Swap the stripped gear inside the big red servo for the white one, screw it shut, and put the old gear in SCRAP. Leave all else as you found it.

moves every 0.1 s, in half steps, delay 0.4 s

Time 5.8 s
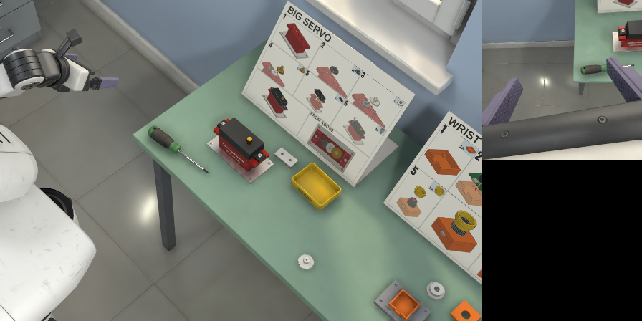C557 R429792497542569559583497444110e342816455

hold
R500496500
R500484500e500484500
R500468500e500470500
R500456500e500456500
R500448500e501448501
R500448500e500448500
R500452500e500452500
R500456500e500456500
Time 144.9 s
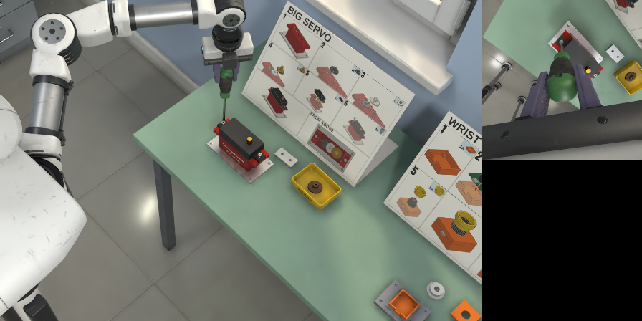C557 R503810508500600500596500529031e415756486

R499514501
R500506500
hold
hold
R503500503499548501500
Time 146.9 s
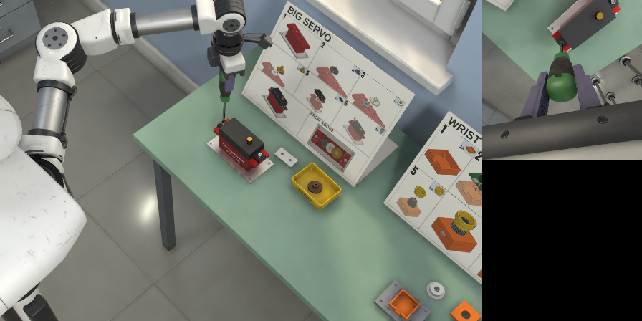C557 R503813508500600500521500402031e416767489

R497500497500620500500
R499500499499622501500
R500500500499622501500e497500500
R500500500499620501500e496492498
R496500501499620499500
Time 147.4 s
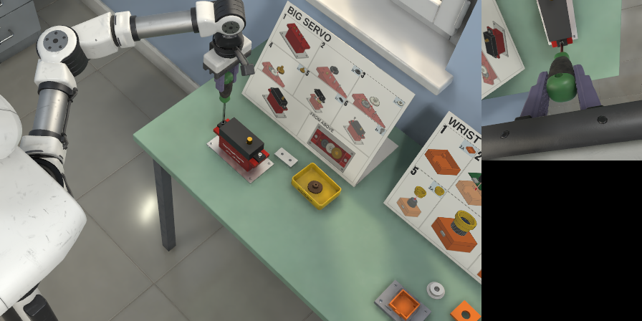C557 R503813507499600501422500438031e416770490

R496498501499612499500
R499490499500570500500
R501480499500518500500
R500482500499456499500
R500494500499406499500
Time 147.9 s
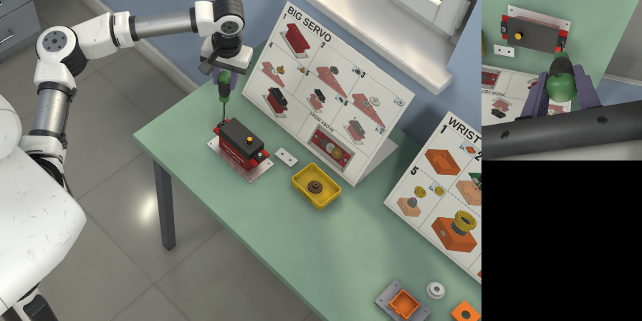C557 R502813507500600500410499543031e415771490

R504500499500384500500
R506500497500382500500
R504498502499382499500
R501498504499382499500
R500500500500380497500
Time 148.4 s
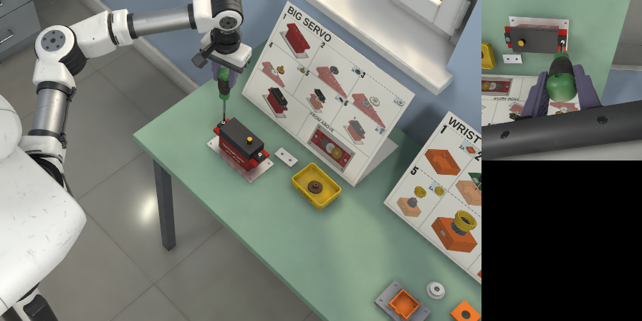C557 R502810507500600500408500540031e415769489

R500500500500380497500
R501500504499380499500
R503498506499380499500
R503500503500382500500e503492497
R503498503500382500500
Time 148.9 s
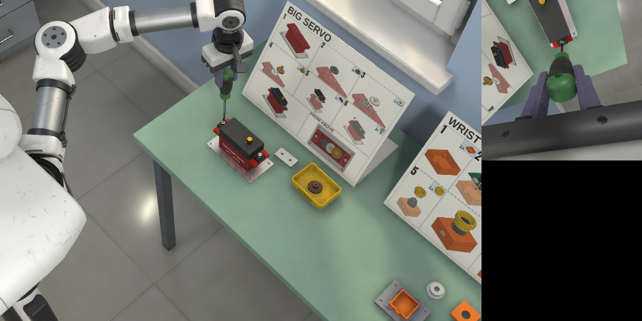C557 R503810507500600500423500436031e415765488

R499500501500380497500
R496500501500380497500
R497500503500380500500
R497498503499382499500
R499500501500382500500
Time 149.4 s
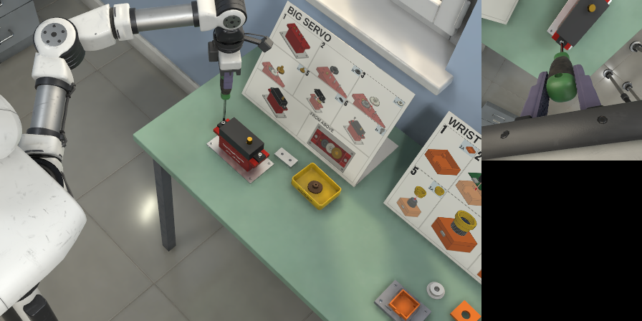C557 R504810508500600500522500402031e416761488

R499498501500380500500e497488494
R499498501500380500500e497510503
R493500498500380497500e493510504
R493500498500380497500
R496500498499388499500e499502501
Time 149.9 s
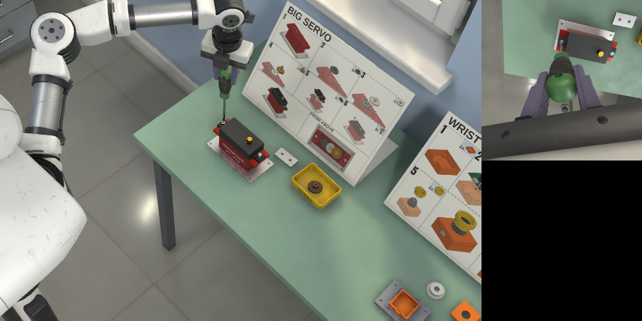C557 R503810508500600500597500476031e415755485

R500510497500430500500
R501522499500474500500e501520507
R500516500
hold
hold
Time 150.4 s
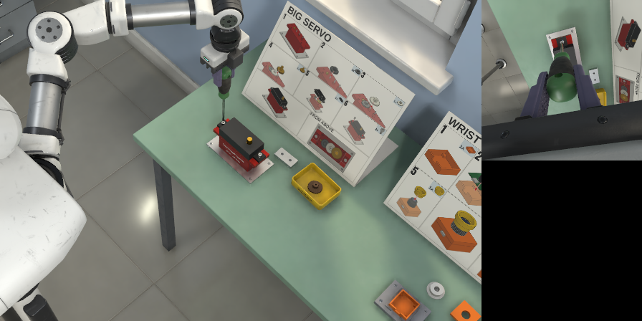C557 R502810508500600500566500575031e414756486

R504502502500550503500
R506502503500600503500
R501502501500620500500
R503502500500620500500
R503502500500620500500
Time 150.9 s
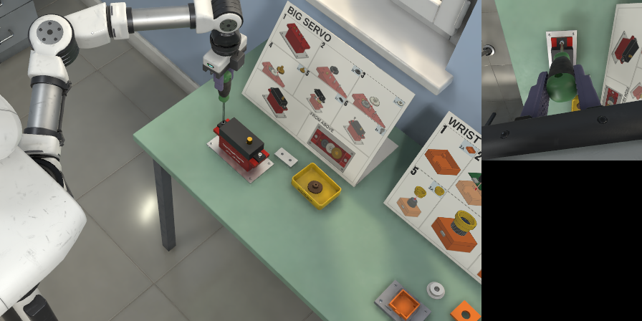C557 R502813508500600500557500582031e414758487

R503502500500620500500
R503502500500620500500
R504502499500620500500
R503502497500620500500
R503502497500622500500
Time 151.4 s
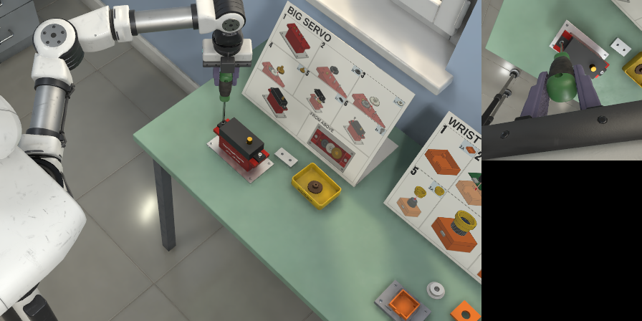C557 R503813508499600500600501494031e415763488

R503502497500622500500e498520504
R502502496500620500500
R502502496500620500500
R500502494500620500500
R499502496500620500500
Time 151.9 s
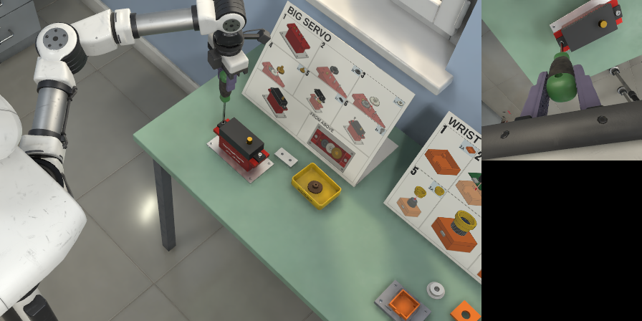C557 R503813508499600500539500408031e416767489

R499500501497620500500
R497500500497620500500
R497502497500620500500e494496500
R497502497500622500500
R499502501499620501500
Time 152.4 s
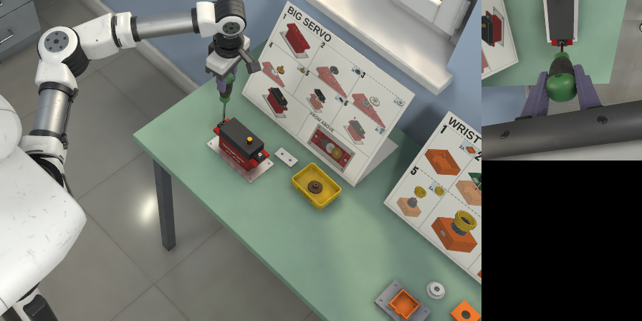C557 R503813507499600501434500425031e416771490

R499500501499620501500
R499498501499612501500
R499490499500572500500e499492499
R500480497500518500500e497470494
R500482500499456499500e496462493
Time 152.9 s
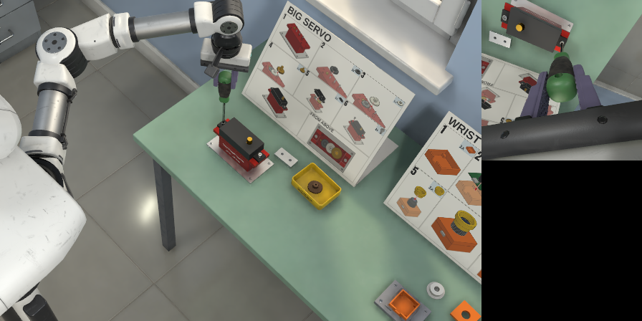C557 R502813507500600500403500526031e415772490

R501492501499406499500e496468493
R501498501499384499500
R504500499500382500500
R504500499500380500500
R501500499500380497500
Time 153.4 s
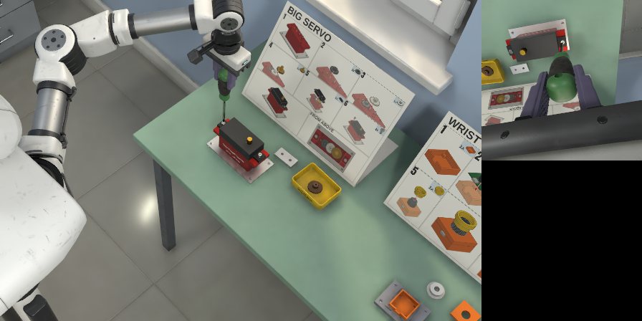C557 R502811507500600500421500561031e415768489

R501498501500382497500
R501498504499382499500e501494499
R503500503499380499500
R504502502500380500500
R500498500501380499500
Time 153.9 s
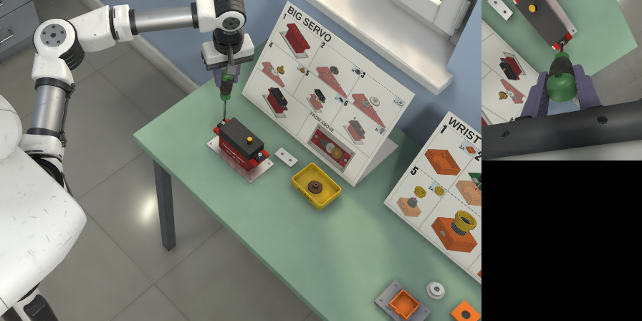C557 R503811506500600500409500458031e415762488

R500498500501380499500
R500500506499382499500
R500500506499382499500e500492497
R496500501500380497500e496502501
R497498500501380499500
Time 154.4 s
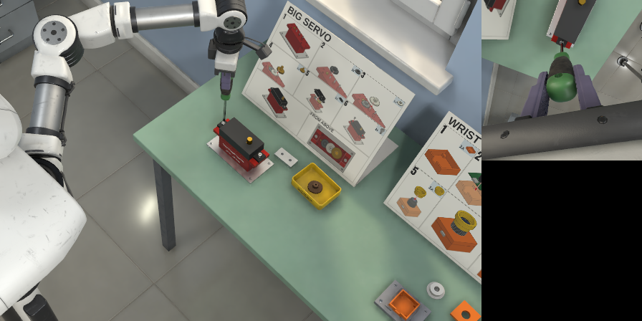C557 R504811507500600500497500400031e416758487

R499498501500380500500e499492496
R499498501500380500500e499506501
R496500501499380499500e496510504
R494500503499382499500
R496500501499382499500e497500500
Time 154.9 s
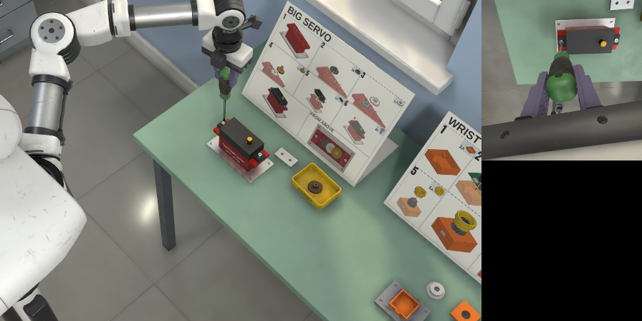C557 R503811508500600500588500452031e415755486

R499502499500388500500e497508503
R500512497500428500500
R500520497
R499516499500496500500
hold
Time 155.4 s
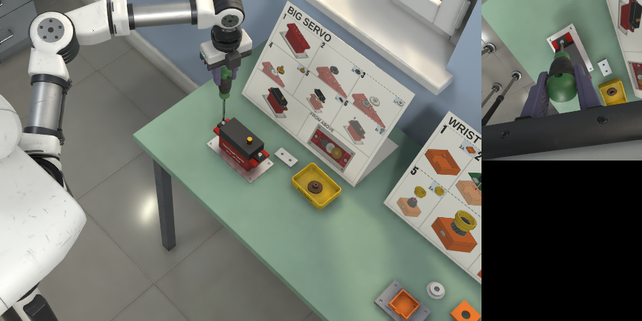C557 R502810508500600500582500557031e415756486

hold
hold
R500502503500550500500
R503502500501600501500
R503502500501620501500
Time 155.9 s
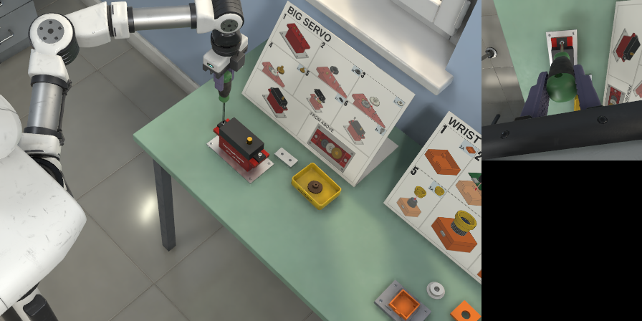C557 R502813508500600500560500580031e414757486

R503502500501620501500
R506502503499620501500
R506502503499622501500
R503502500500622500500
R502502496501622499500e498528507
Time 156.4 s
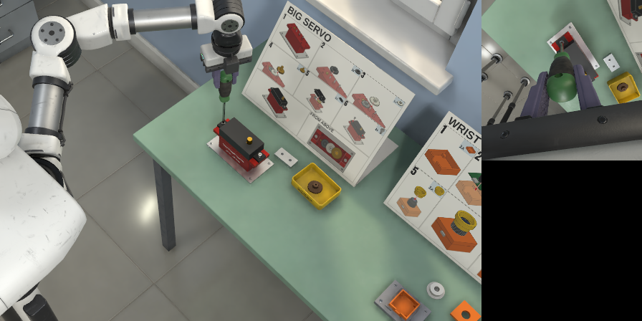C557 R502813508500600500597500524031e415760487

R502502496501622499500
R503502497500622500500
R503502497500620500500
R502502496500620500500
R502502496500622500500
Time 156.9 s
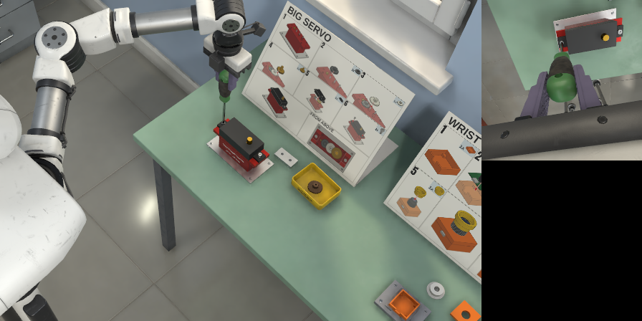C557 R503813508500600500564500424031e416766489

R503502497499622501500
R501502499499620501500
R499500496500620500500
R496500498499620499500
R499500499499620501500
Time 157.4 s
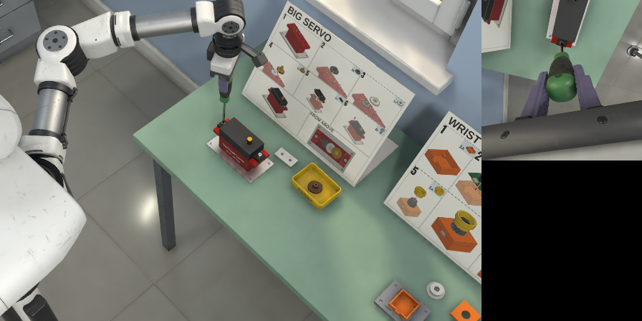C557 R503814507500600501459500409031e416770490

R499502499499620501500e499492499
R499502501499622501500
R499502501499622501500
R499498501499612501500
R499490499500570500500
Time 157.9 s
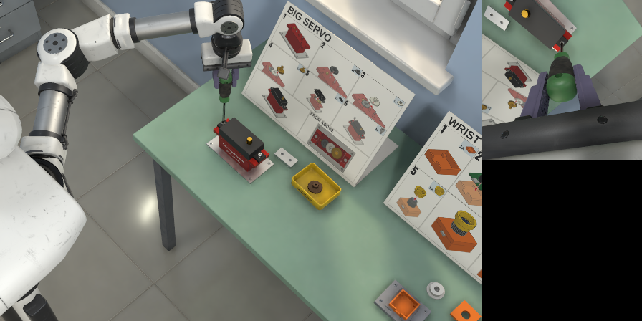C557 R503814507500600501400500496031e416772490

R500480497500518500500
R501482499500456500500
R501492501499406499500
R501500501499384499500
R501500501499382499500
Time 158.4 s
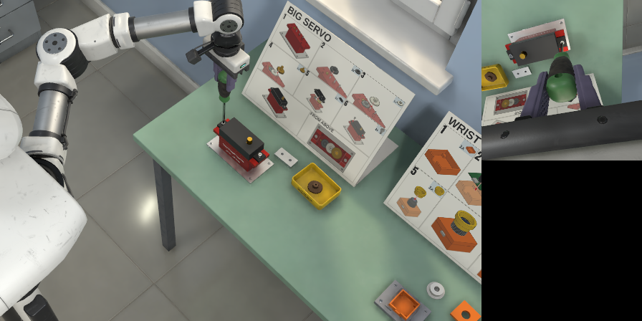C557 R502812507500600500432500573031e415772490

R504498496501382499500
R503498497501380499500
R501500501499380499500
R504500504499380499500
R503500503499380499500
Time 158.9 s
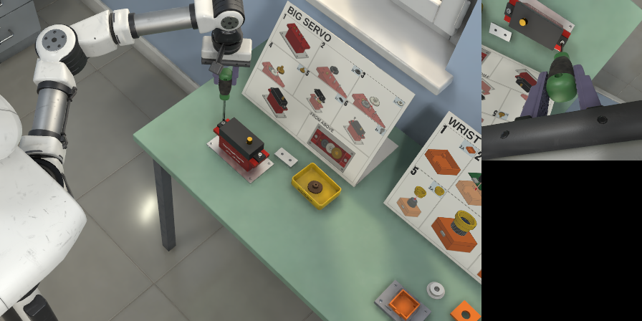C557 R503811507500600499400500493031e416769489

R501500499501382499500
R499498501500382497500
R497498503500380497500e499490499
R500500506499380499500
R498500504499380499500
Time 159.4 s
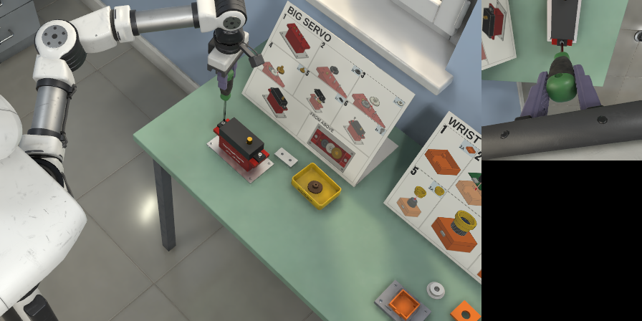C557 R503811507500600500462500408031e416764488

R500500503500380500500
R500498503500382500500
R497498500500382497500
R496500498501380499500
R494500503499380499500e500490497
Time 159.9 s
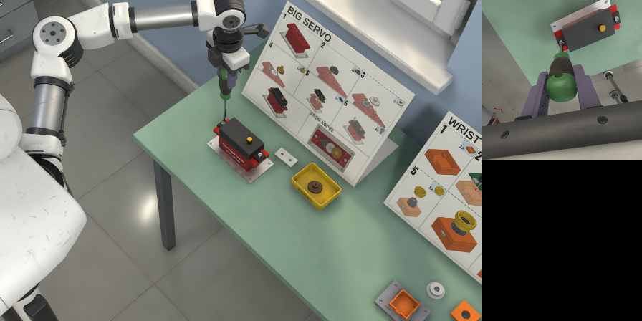C557 R503811508500600500565500424031e415760487

R496498501499380499500e498510504
R497500500499380499500e498510504
R499502499500390500500
R499512499500430500500
R499520499500474500500
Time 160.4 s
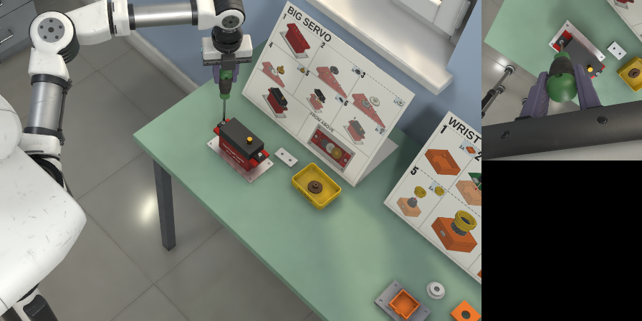C557 R502811508500600500597500524031e415755485

R500516500
hold
hold
R501502501500550500500
R501502501500598500500
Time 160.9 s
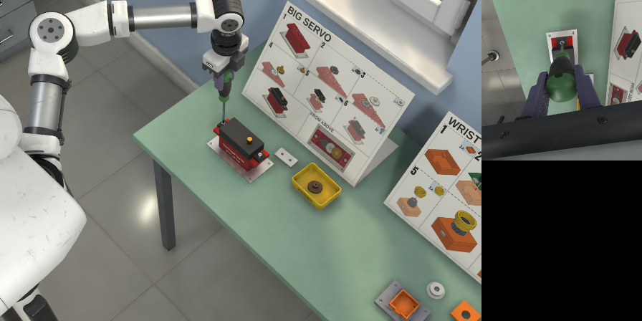C557 R502814508500600500563500578031e415755486

R503502503500618500500
R503502503500620500500
R504502502500622500500e503528509
R506502497501622501500
R507502496501622501500
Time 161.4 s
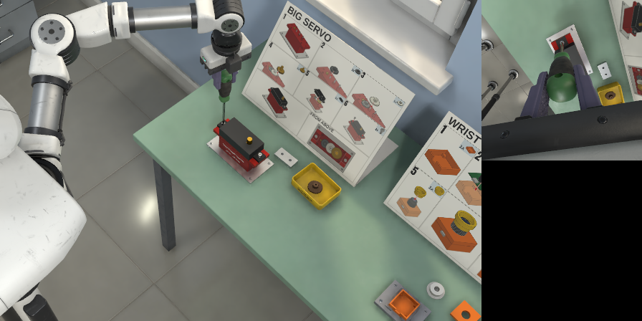C557 R502814508500600500591500542031e415757486

R503502497500622500500
R501500499499622499500
R500500497499620499500
R502500496500620500500
R502500496500620500500
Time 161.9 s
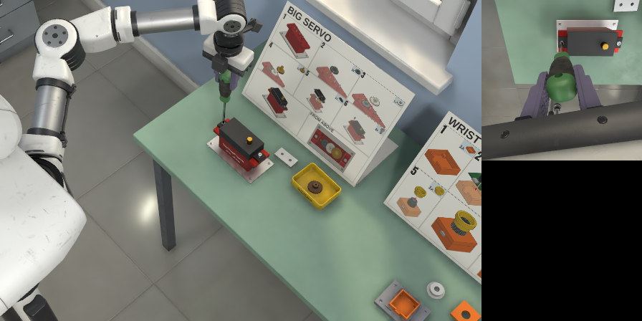C557 R503814508499600500578501437031e416763488

R499500496500620500500
R502500496499620501500e501524504
R500500497499620501500
R500500497499622501500
R499500499499622501500
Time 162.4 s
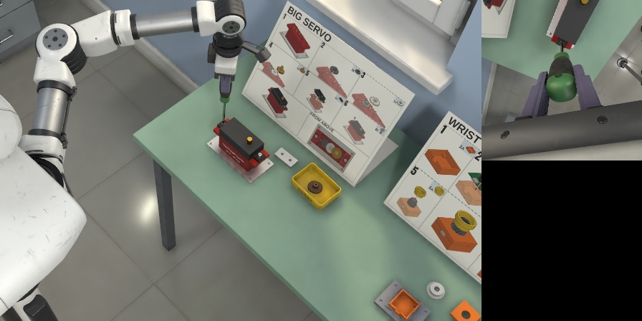C557 R503814507500600501478500403031e416768489

R499500499499620501500
R496500498500620500500e496502501
R496500498500620500500e490488498
R499500501499620501500
R498498504499612501500
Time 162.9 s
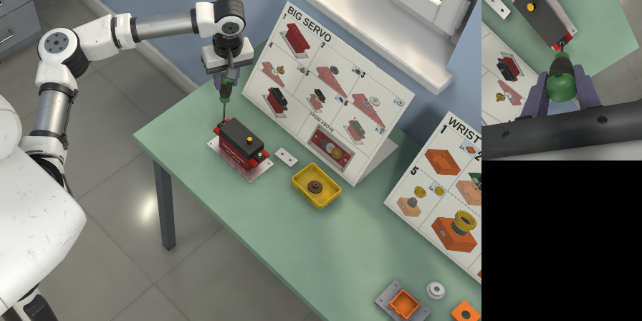C557 R503814507499600500402499478031e416772490

R497490500500572500500
R500480500500518500500
R501482499500454500500
R501494499499406499500
R500500497500386497500
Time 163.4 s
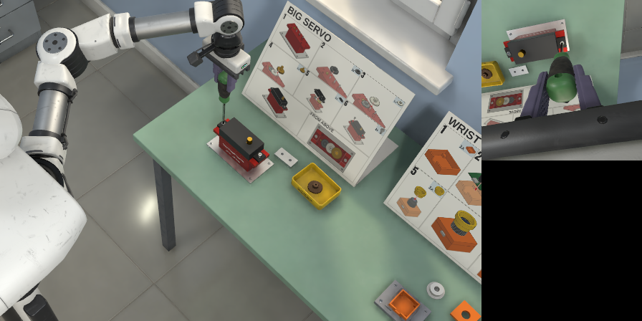C557 R502814507500600500432500573031e415772490

R501498501499382499500
R503498500499380499500
R503500500499380499500
R504500502500382500500
R503498503499382499500
